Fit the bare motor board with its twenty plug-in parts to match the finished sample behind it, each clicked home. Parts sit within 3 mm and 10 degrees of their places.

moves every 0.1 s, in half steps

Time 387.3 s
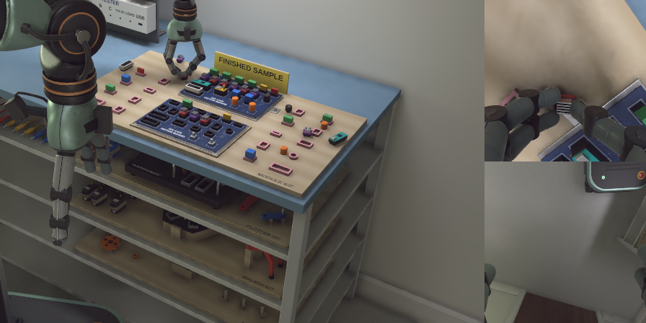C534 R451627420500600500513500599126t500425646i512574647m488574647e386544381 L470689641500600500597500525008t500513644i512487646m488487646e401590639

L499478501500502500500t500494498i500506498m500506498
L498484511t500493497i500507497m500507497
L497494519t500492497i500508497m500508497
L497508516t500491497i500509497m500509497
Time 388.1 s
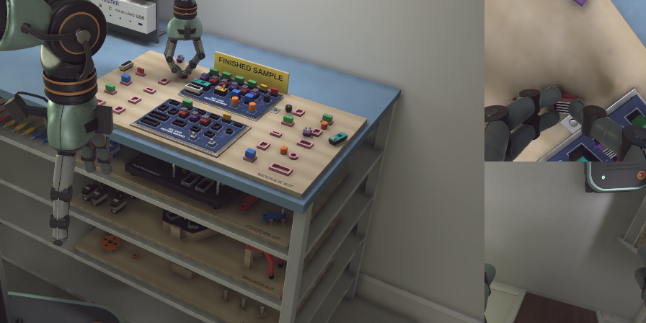C534 R451627420500600500513500599126t500425646i512574647m488574647e386544381 L470689643500600500597500524007t500512645i512488647m488488647e402590640

Lt500489495i500511495m500511495
Li500510496m500510496
hold
Lt500492497i500507497m500507497
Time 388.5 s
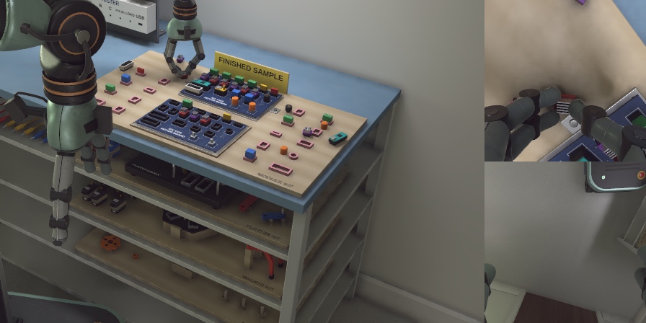C534 R451627420500600500513500599126t500425646i512574647m488574647e386544381 L470689643500600500597500524007t500511645i512488647m488488647e402590640

Lt500497499i500503499m500503499
Lt500501500i500499500m500499500
Lt500502500i500498500m500498500
L497498500t500504500i500496500m500496500
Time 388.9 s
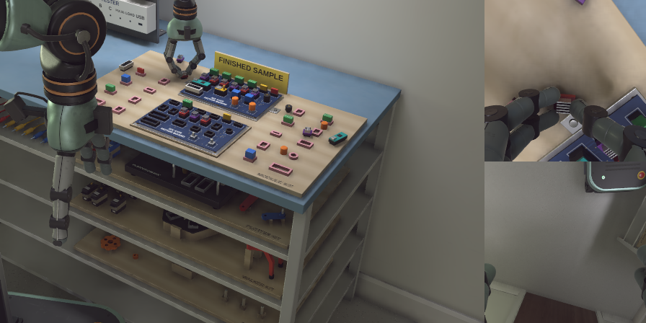C534 R451627420500600500513500599126t500425646i512574647m488574647e386544381 L470689643500600500597500524009t500513645i512487647m488487647e402590640

L497488500t500505500i500495500m500495500
L500478500t500509500i500492500m500492500
L500466500
L497462500t500505501
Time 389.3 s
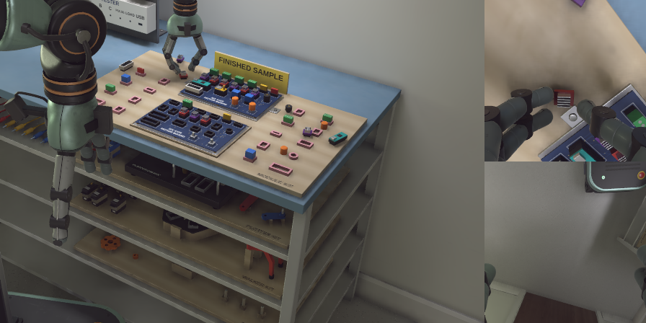C534 R451627420500600500513500599126t500425646i512574647m488574647e386544381 L470685643500600500597500524024t500521645i512480647m488480647e402587642

L497474500496490499500
L500488500490480499500
L500496500483466501500
L501502499480458501500
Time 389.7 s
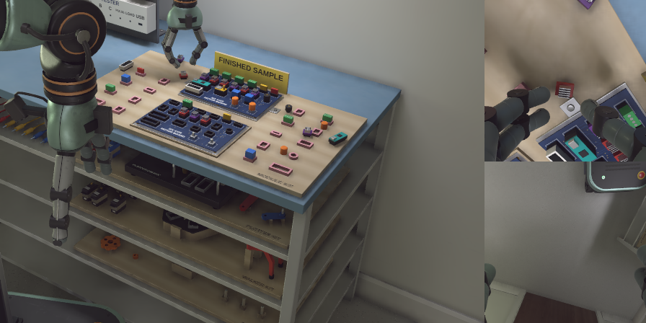C534 R451627420500600500513500599126t500425646i512574647m488574647e386544381 L470682643501600494593502536028t500523646i512478647m488478647e402582646

L501512499483462498500
L499520499487472496500
L497516500491484498500
hold
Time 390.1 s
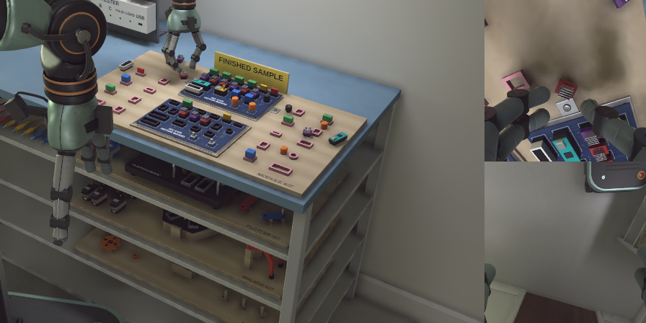C534 R451627420500600500513500599126t500425646i512574647m488574647e386544381 L471685642504599485584505555028t500523646i512478647m488478647e402584645

L500498500
hold
hold
L499500499500498500500
L499502499
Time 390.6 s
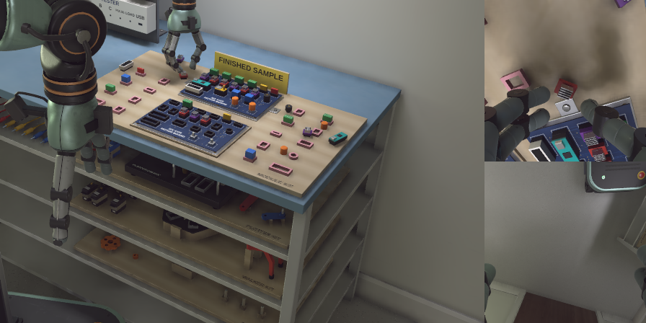C534 R451627420500600500513500599126t500425646i512574647m488574647e386544381 L471685642504599484583505555028t500523646i512478647m488478647e403584645

L497508500
L497514500
L497520500
L499522499
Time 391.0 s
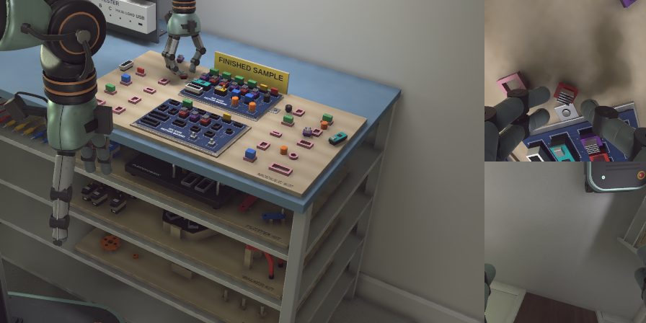C534 R451627420500600500513500599126t500425646i512574647m488574647e386544381 L471688642504599484583506556028t500523646i512478647m488478647e403587642

L499518501
L497512500
L497504500
hold
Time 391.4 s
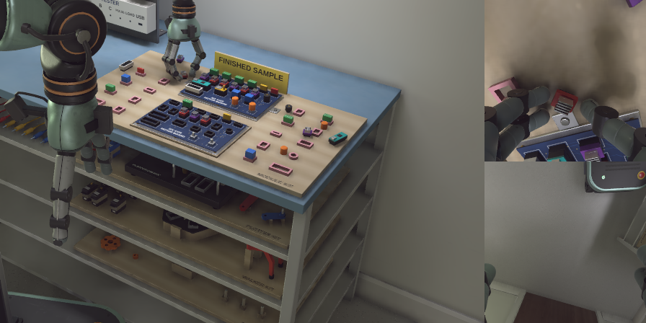C534 R451627420500600500513500599126t500425646i512574647m488574647e386544381 L471691642504599484583505556028t500523646i512478647m488478647e403589640

hold
Lt500494500i500505500m500505500
hold
Li500505500m500505500
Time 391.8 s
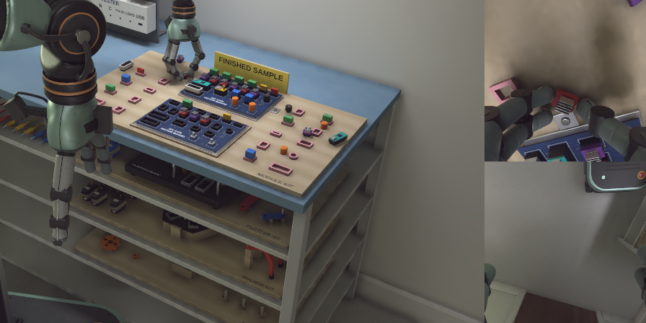C534 R451627420500600500513500599126t500425646i512574647m488574647e386544381 L471691642504599484583505556019t500518646i512482647m488482647e403589640

Lt500495500i500505500m500505500
L497500500500498500500t500499500i500501500m500501500
Lt500488495i500509497m500508497
Lt500478489i500517493m500515493
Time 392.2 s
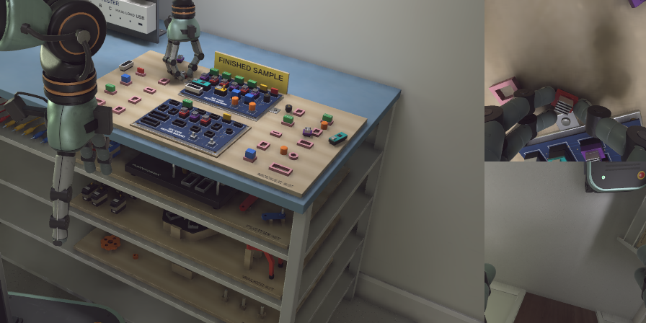C534 R451627420500600500513500599126t500425646i512574647m488574647e386544381 L471691642504599485582505556012t500515645i512483647m488487645e403589640

Lt500476487i500520491m500517492
L499494499t500481490m500511495
L499484499t500486494i500521492m500503500
L500466500t500489496i500523491m500498502
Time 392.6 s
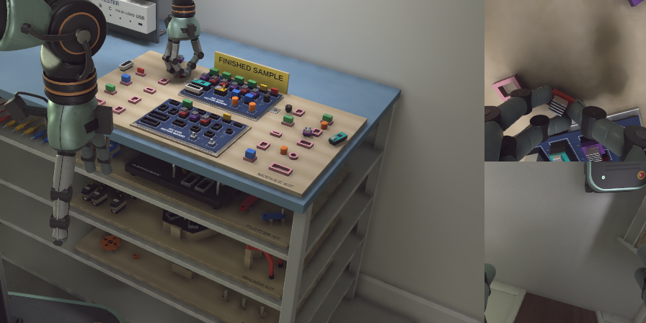C534 R451627420500600500513500599126t500425646i512574647m488574647e386544381 L471689642504599484582505557004t500510643i512481647m488499641e403588641

L499454501501498499500
L497458495500486500500t500490496i500521492m500498501
L495472485500468500500t500490496i500516494m500497501
L496480475500444500500t500495498i500513496m500495502
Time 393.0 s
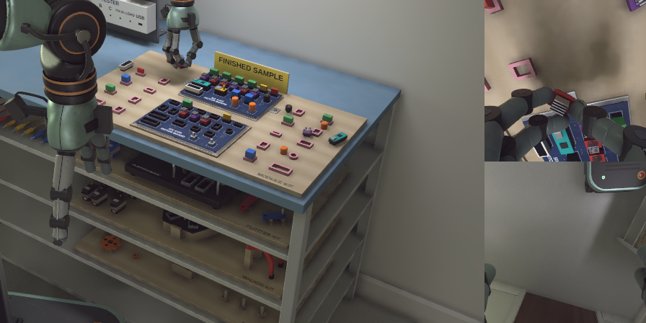C534 R451627420500600500513500599126t500425646i512574647m488574647e386544381 L471682640507599486573505568006t500512644i512481647m488496642e402580647

L495486466500426500500t500499500i500509497m500492503
L494490462497416500500i500512496
L492492461497412500500t500497499m500497501
L492492461499412501500t500494497
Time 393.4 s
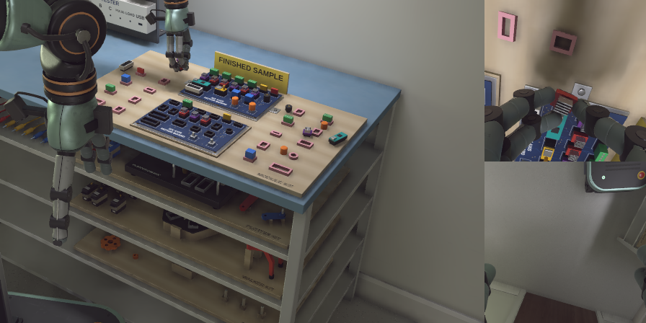C534 R451627420500600500513500599126t500425646i512574647m488574647e386544381 L470680633513599491523506597011t500515646i512483647m488490644e398577648

L495494461500410500500t500491496i500511496m500502499
L495496461500410500500t500489496i500512496m500504499
L495496458499404499500t500487494i500515494m500505498
L495494455499402499500t500486494i500516494m500505498
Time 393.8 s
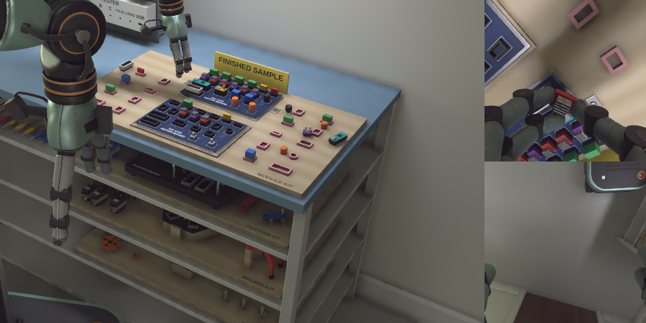C534 R451627420500600500513500599126t500425646i512574647m488574647e386544381 L469679625516599501460506591008t500513645i512483647m488494643e394582644

L493496456500402500500i500517493
L495498458499404501500t500488495
L495498458499402501500t500489496
L498500458500404500500t500490496i500517494m500500501
